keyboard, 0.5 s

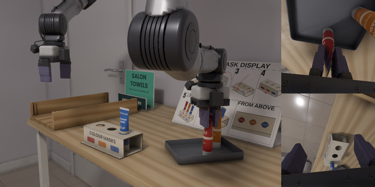R -289 100 920, 0 100 0, 34 0 94, 94. L 194 213 748, 0 100 0, 98 0 22, 17. Base. Camera 322, 0 17 99, 100 0 0

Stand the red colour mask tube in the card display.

L> a2 r30 x4
